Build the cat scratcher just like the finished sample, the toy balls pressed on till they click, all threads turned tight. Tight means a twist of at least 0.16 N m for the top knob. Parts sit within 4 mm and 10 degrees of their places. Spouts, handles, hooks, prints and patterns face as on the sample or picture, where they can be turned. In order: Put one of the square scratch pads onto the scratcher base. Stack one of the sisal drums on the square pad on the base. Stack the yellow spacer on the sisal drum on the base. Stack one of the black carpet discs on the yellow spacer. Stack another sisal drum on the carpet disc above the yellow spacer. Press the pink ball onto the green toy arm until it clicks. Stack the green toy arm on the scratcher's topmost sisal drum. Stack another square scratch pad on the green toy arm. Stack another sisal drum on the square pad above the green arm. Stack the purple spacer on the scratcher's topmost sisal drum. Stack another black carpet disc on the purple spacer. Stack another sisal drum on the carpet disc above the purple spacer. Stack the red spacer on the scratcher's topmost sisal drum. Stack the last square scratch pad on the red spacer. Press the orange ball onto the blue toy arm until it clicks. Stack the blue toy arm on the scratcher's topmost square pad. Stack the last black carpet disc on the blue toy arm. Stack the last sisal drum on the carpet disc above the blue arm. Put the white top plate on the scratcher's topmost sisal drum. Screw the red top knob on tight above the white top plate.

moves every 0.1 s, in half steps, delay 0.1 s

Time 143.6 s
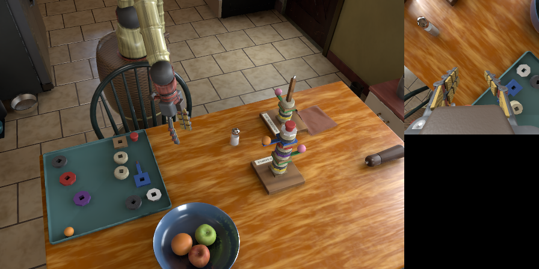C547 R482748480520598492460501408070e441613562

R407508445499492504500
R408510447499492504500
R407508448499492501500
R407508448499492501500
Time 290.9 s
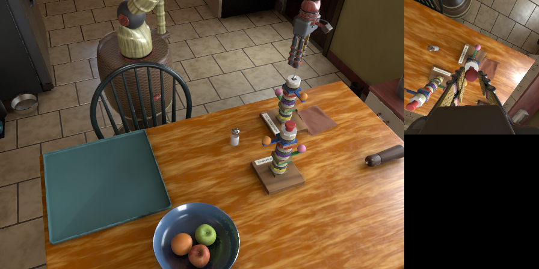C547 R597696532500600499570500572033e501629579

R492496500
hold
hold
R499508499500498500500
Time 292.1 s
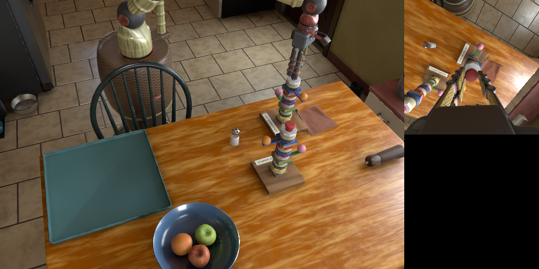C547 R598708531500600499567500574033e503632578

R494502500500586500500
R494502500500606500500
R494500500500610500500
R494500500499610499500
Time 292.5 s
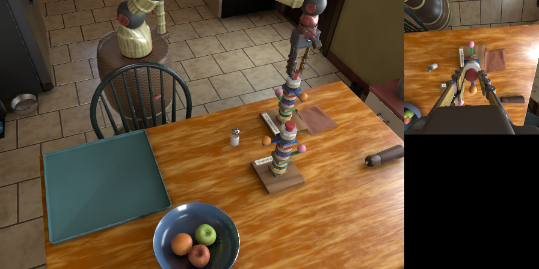C547 R598708531500600500597500523033e503632578

R494500500500610500500
R494500500500612500500
R494500500500612500500
R494500500499610501500
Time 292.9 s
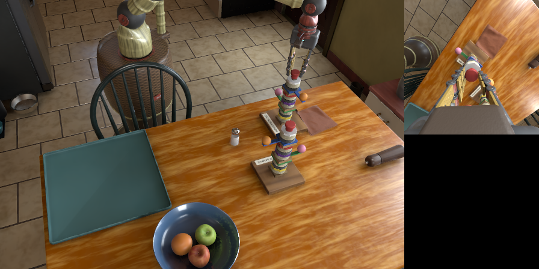C547 R598708531500600500576500435033e502632578

R493500502499610501500
R493500502500610500500
R493500502500610500500
R493500502499610501500
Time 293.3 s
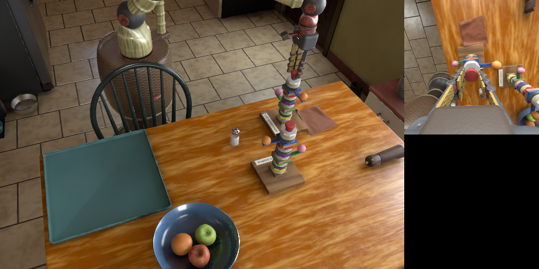C547 R598708531501600500505500400033e502632578

R493500502499610501500
R493500502499610501500
R494500503499612501500
R494500503499612501500
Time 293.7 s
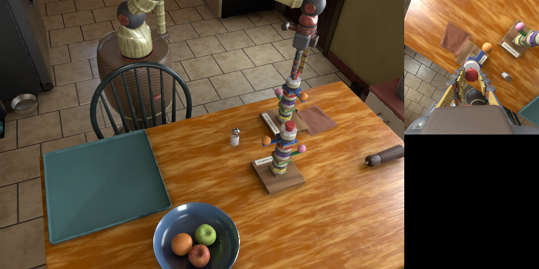C547 R597708531501600500430501429033e502632578

R494500503499610501500
R496500502499610501500
R496500502500610503500
R496500502500610503500
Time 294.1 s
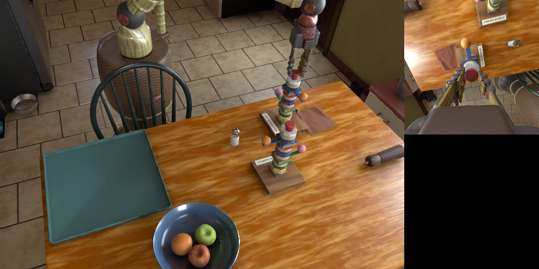C547 R597708531501600500400501493033e502631578

R496500502500610503500
R496500502500610503500
R496500502500610503500
R496500502500610503500
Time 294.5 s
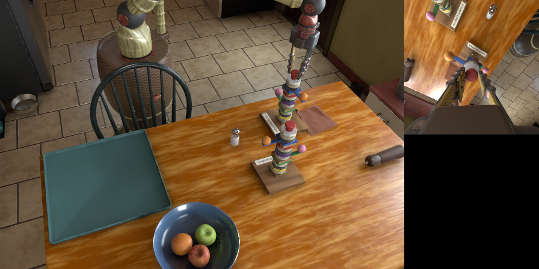C547 R598708531501600499427501568033e502632578

R496500502501610501500
R496500502500610500500
R497498500500602500500
R497498500501564501500
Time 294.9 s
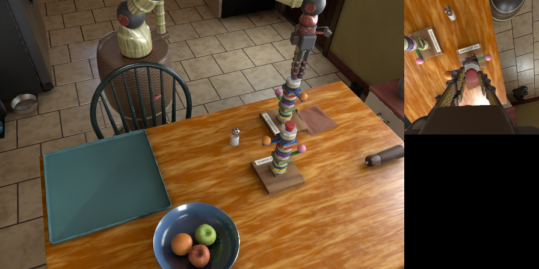C547 R598708531500600499500501600033e502632578

hold
R496498502500504500500
hold
hold
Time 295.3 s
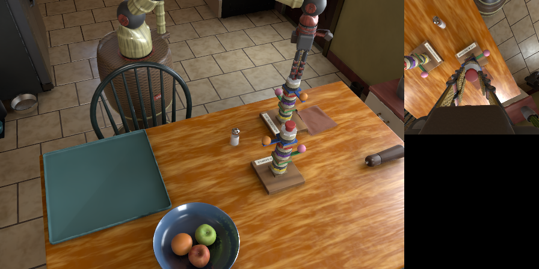C547 R598708531500600499518501598033e503632578

R497498500501500499510
R496498499501500499509
R497498500500500500500
hold
hold
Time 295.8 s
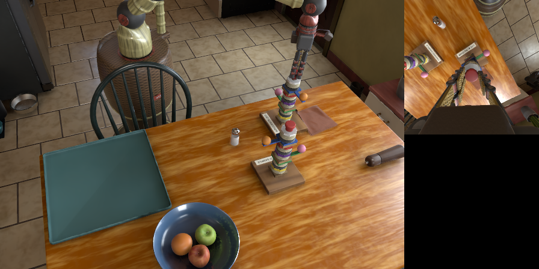C547 R598708531500600499518501598033e503632578

hold
hold
hold
R494498500
hold
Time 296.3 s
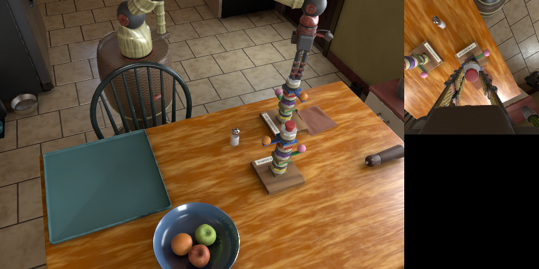C547 R598709531500600500518500598042e503633578

R494494503500492500500
R496494502500454500500
R497496500501414499500
R496496502501396499500
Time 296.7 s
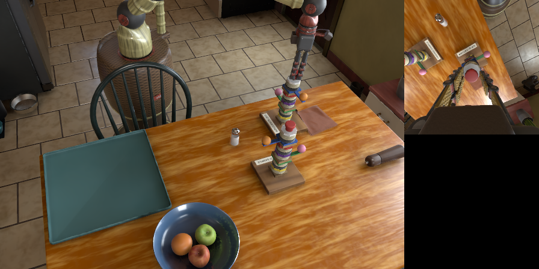C547 R598709531500600500495500600043e503632578

R496496502500392500500
R496494502500390500500
R496496502500390500500
R496496502501392499500
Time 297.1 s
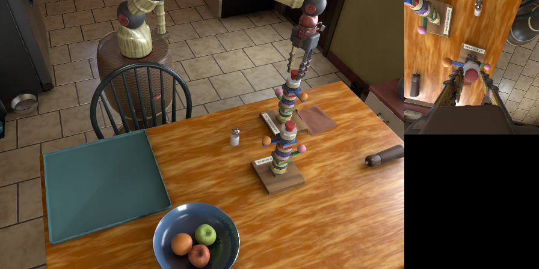C547 R598709531500600499424500564043e503632578

R496496502501392499500
R494496500500390500500
R494496500500390500500
R496496502500392500500
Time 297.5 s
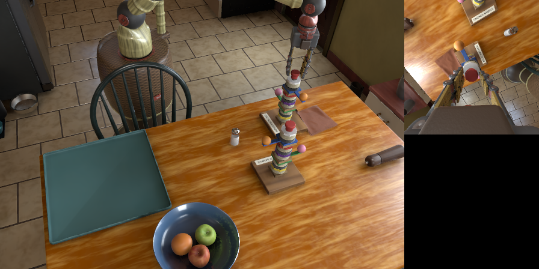C547 R597709531500600500400500498043e502631578

R494496500500392500500
R494496500500392500500
R496494499500392500500
R497494500500390500500
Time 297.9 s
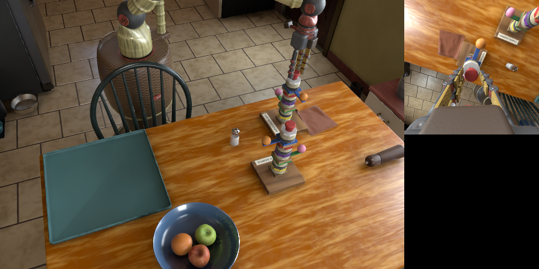C547 R597709531500600500441500419043e502631578

R497496500500390500500
R496496502501392501500
R494496500501392501500
R496496499501392499500
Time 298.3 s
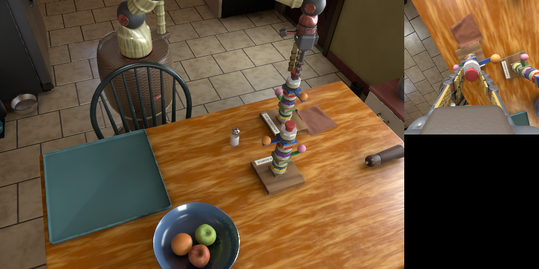C547 R597708531500600500509500400043e502632578

R497498500501392499500
R497496500500390500500
R496496502500390500500
R496496502501392499500
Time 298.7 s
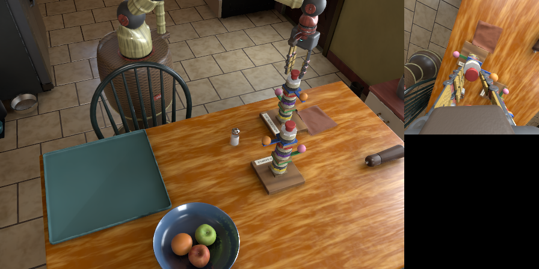C547 R597708530500600500585500448043e503632578

R497496500501392499500
R497496500500392500500
R497498500500392500500
R497498503501390499500
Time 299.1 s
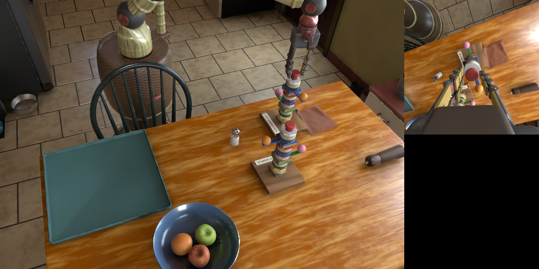C547 R597708530500600500599500516043e503632578

R496496502501398499500
R494494500500436500500
hold
hold
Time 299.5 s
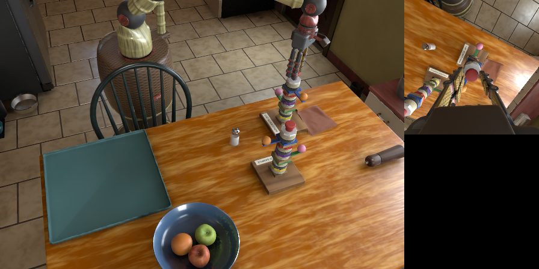C547 R597708531500600500565500576043e503632578

R497498500500500500489
hold
R496496502
hold
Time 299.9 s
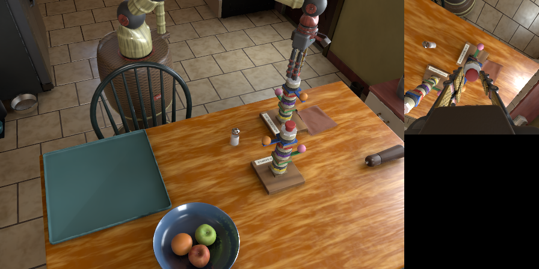C547 R598709530499600500565500576043e503632578

hold
hold
R496496499500508497500
R496498499499546499500
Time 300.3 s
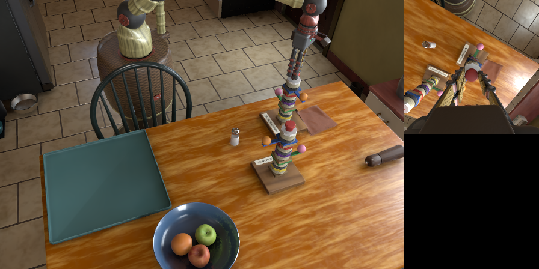C547 R598708531500600500565500576034e502632578

R496498499500588500496
R494498500500606500500
R494498500500608500500
R494498500499610501500
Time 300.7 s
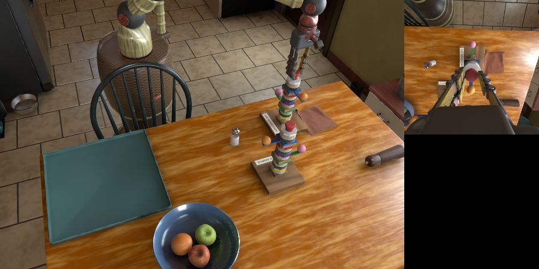C547 R598708531500600500595500532034e502632578

R494498500499610501500
R494500500500608500500
R494500500500608500500
R494500500499610501500
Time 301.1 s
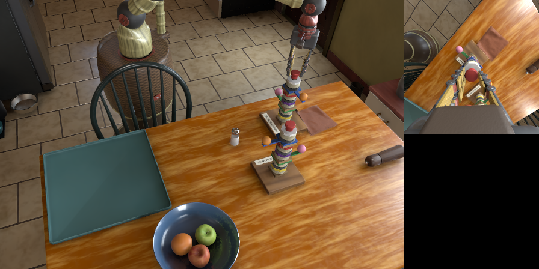C547 R598708531501600500583499444034e502632578

R494500500499610501500
R493500502500608500500
R493500502500608500500
R493500502500610500500
